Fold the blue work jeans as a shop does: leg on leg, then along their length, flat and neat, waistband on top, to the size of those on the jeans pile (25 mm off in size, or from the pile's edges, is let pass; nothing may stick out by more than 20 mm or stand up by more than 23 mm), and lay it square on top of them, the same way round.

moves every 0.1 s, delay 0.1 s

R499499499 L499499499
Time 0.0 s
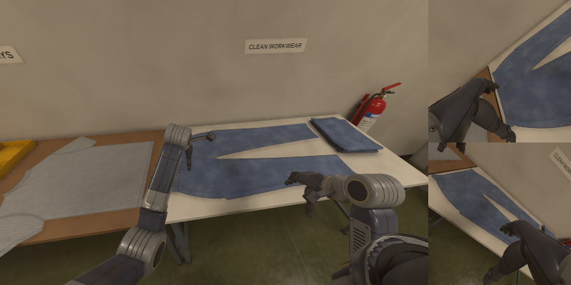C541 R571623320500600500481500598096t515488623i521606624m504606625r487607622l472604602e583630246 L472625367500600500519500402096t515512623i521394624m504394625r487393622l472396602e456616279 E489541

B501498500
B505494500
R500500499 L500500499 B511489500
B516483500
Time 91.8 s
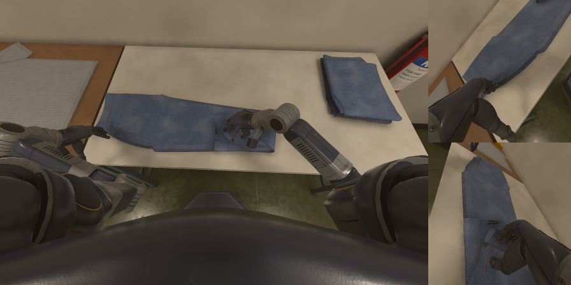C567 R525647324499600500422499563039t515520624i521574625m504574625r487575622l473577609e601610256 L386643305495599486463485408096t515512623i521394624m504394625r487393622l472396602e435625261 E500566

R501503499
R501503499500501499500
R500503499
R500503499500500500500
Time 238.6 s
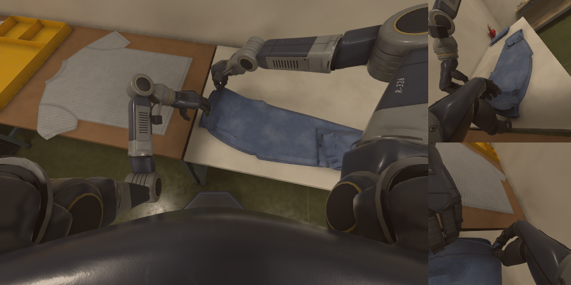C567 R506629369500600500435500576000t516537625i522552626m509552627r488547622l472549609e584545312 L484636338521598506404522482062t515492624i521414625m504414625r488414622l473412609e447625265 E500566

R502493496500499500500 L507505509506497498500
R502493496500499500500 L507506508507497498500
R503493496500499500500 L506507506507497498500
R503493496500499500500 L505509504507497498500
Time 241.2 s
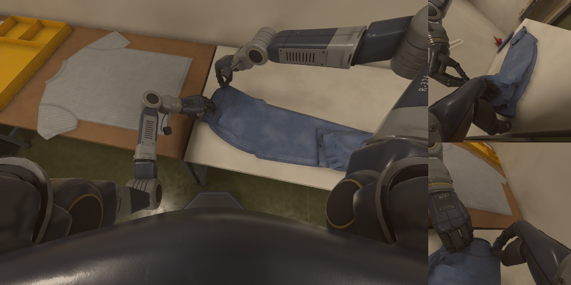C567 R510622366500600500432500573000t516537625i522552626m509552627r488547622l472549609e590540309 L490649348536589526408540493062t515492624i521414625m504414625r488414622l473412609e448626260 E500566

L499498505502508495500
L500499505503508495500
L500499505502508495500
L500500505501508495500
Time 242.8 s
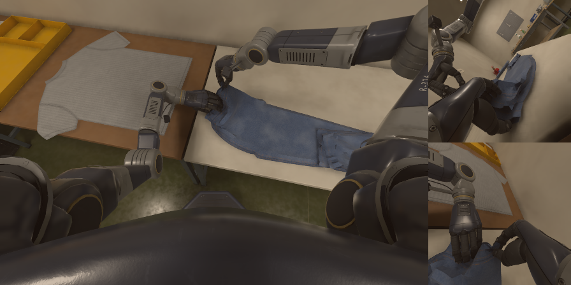C567 R510622366500600500432500573000t516537625i522552626m509552627r488547622l472549609e590540308 L500649353562577514423557527062t515492624i521414625m504414625r488414622l473412609e448618281 E500566

hold
L500499499
Ll500499500
Lt500495500i500505500m500504500r500504500l500504500
L498500496t500494500i500506500m500505500r500505500l500505500
L495501492m500505500
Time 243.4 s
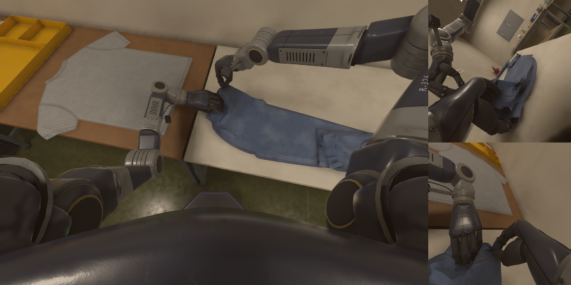C567 R510622366500600500432500573000t516537625i522552626m509552627r488547622l472549609e590540308 L501649352562577514423557527059t515490624i521417625m504416625r488416622l473415610e448618281 E500566

L494502490t500495500i500505500m500505500r500505500l500504500
L495502491t500496500i500505500m500505500r500505500l500504500
L498501494t500496500i500505500m500505500r500505500l500504500
L501501497t500496500i500505500m500505500r500505500l500504500
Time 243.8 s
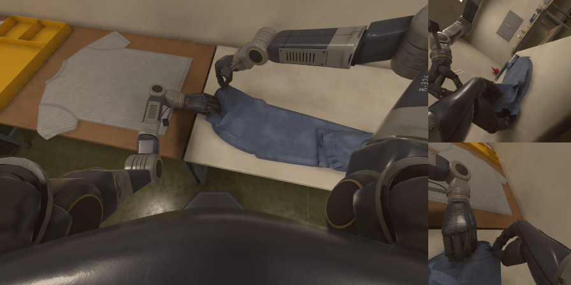C567 R510622366500600500432500573000t516537625i522552626m509552627r488547622l472549609e590540308 L499650349562577514423557527046t515485624i521423625m504423625r488422622l473420609e448620277 E500566

L503501498t500496500i500505500m500505500r500505500l500504500
L504501499t500496500i500504500m500505500r500505500l500504500
L504501498t501496500i500504500m500505500r500505500l500504500
L504501498t501496500i500504500m500505500r500505500l500504500
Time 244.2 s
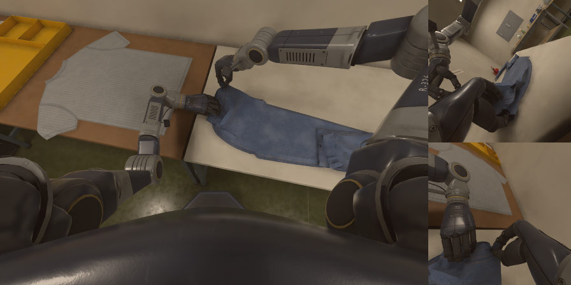C567 R510622366500600500432500573000t516537625i522552626m509552627r488547622l472549609e590540308 L500650349562577514423557527036t514480624i521429625m504429625r488429622l473426609e448620277 E500566

L504502498t501496500i500504500m500505500r500505500l500504500
L503502499t500496500i500504500m500505500r500506500l500504500
L503502498t500496500i500504500m500505500r500506500l500505500
L503501498t501496500i500504500m500505500r500506500l500505500
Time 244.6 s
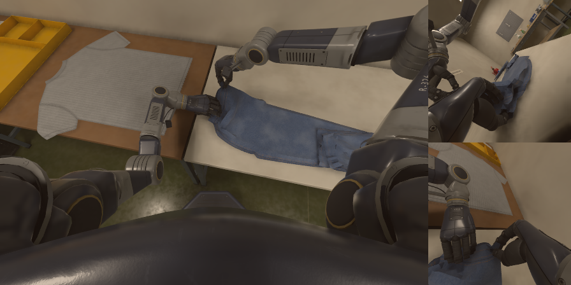C567 R510622366500600500432500573000t516537625i522552626m509552627r488547622l472549609e590540308 L501651349562577514423557527027t514476624i521433625m504435625r488434622l473430609e448620277 E500566

Lt501496500i500505500m500505500r500506500l500505500
L501500499t501496500i500505500m500505500r500506500l500505500
Lt501496500i500505500m500505500r500506500l500505500
Lt501495500i500505500m500505500r500506499l500505500
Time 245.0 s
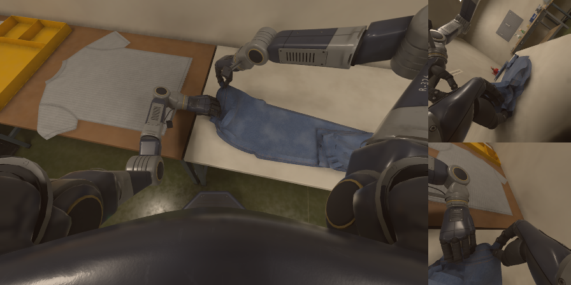C567 R510622366500600500432500573000t516537625i522552626m509552627r488547622l472549609e590540308 L502651348562577514423557527016t515471624i521440625m504441625r488442622l473437609e449620276 E500566

Lt500495500i500505500m500505500r500506499l500505500
Lt500495500i500505500m500505500r500506500l500505500
Lt500495500i500505500m500505500r500505500l500506500
Lt501495500i500506500m500506500r500505500l500506500
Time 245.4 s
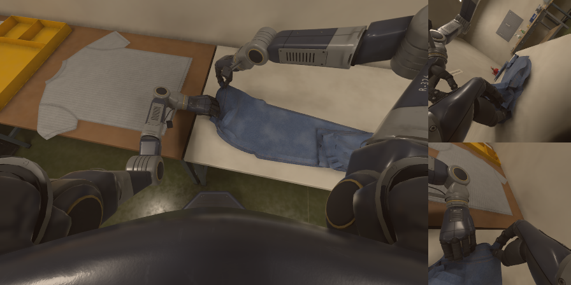C567 R510622366500600500432500573000t516537625i522553626m509552627r488547622l472549609e590540308 L502651348562577514423557527005t514467624i521445626m504447626r487448622l473443610e449620276 E500566

Lt501494500i500506500m500506500r500505499l500506500
Lt501494500i500506499l500506500
Lt501493500i500505499m500504499
Lt501490497i500505498m500504498
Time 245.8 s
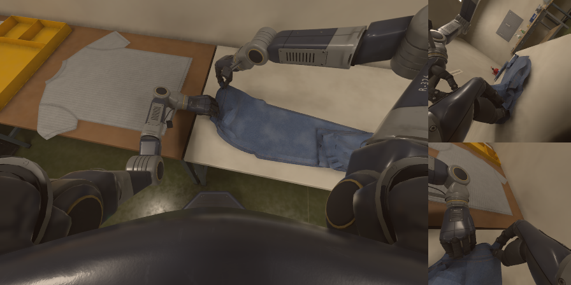C567 R510622366500600500432500573000t516537625i522553626m509552627r488547622l472549609e590540308 L502651348562577514423557527000t514465626i521450626m504450627r487452622l473449610e449620276 E500566

Lt503475490i498513494m501509495
Lt505462481i497520490m501512493
Lt506457478i498521489m501513493
hold
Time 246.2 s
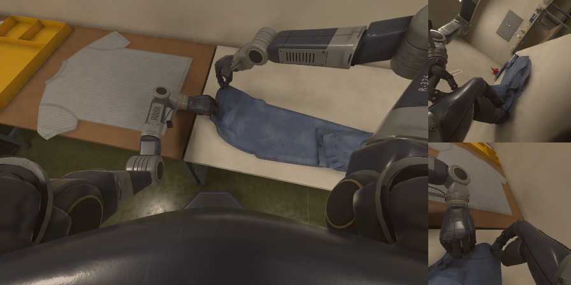C567 R510622366500600500432500573000t516537625i522553626m509552627r488547622l472549609e590540308 L502651348562577514423557527000t514464625i520452625m506452626r487453621l473450610e449620277 E500566

hold
hold
R500498500 L500497498
R501498502500499500500 L500494496500499501500
R503497503500498500500 L500490495499499503500
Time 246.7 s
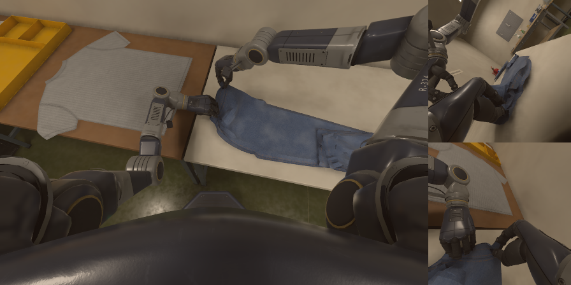C567 R510622366500600500432500573000t516537625i522553626m509552627r488547622l472549609e590540308 L502651348562577514423557527000t514462625i521451625m506451626r487453621l473450610e449621276 E500566

R506496504500497500500 L500485493499499504500
R508496505500497500500 L500480491499498504500
R509495505500496500500 L501476490498497505500
R512494504500495500500 L502474489498497506500
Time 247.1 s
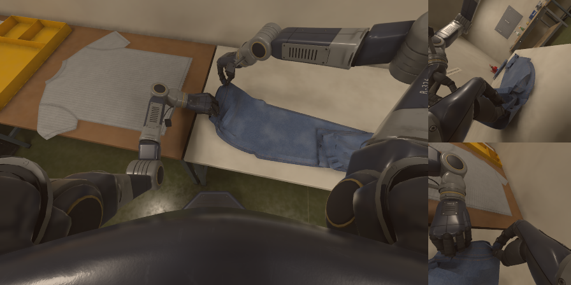C567 R513620369500600500429500570000t516537625i522553626m509552627r488547622l472549609e592544307 L502644345556581515418553523000t514462625i521451625m506451626r487453621l473451610e449623272 E500566

R514493504500495500500 L502473488498497507500
R515493502500494500500 L504474488497497508500t506461479
R516492500500494500500e511507493 L507474489496497508500
R516492499500495500500e510504493 L512475488495497508500
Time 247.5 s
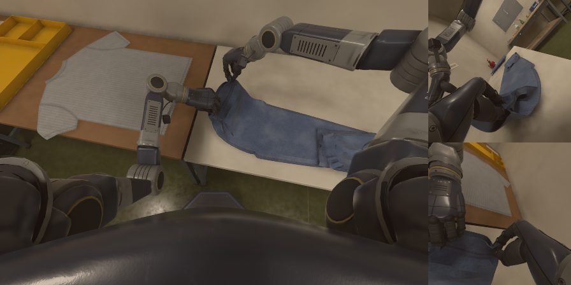C567 R518618370500600500424500565000t516537625i522553626m509552627r488547622l472549609e596547305 L502634341547587514412545518000t514462625i521451625m506451626r487453621l473451610e449623270 E500566

R515492498500494500500e509503493 L517477487495498508500
R514491497500494500500e508504494 L520478487495498509500
R513489498501494500500 L522478488495498509500
R514489497501494500500 L523478490495498508500
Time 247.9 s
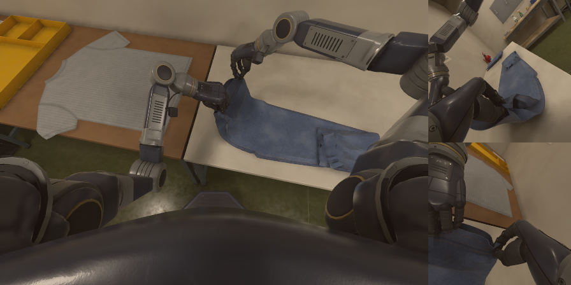C567 R525614370500600500418500558000t516537625i522552626m509552627r488547622l472549609e601548302 L509623336535593509407534511000t515462625i521451625m506451626r487453621l473451610e451622274 E500566

R514490497500494499500 L522479492495499508500
R513489497500494499500 L522479493496500508500
R512488497500494500500 L521480493497500508500
R512488497500495500500 L520481494498500507500
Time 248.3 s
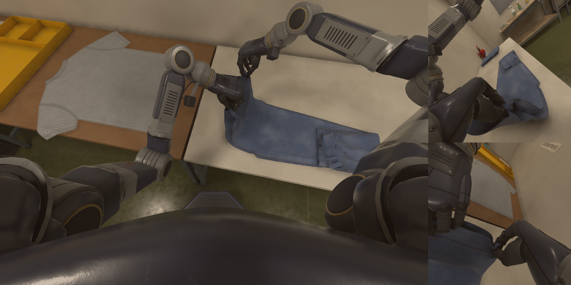C567 R531610369500600500413500550000t516537625i522552626m509552627r488547622l472549609e604549299 L519615333523597503403522508000t515462625i521451625m506451627r487453621l473451610e456617282 E500566

R510489497500495499500 L519482495498500507500
R508491498500496499500 L516485495498501506500
R506493498500497500500 L512489496499501504500
R504495499 L508492497500500502500
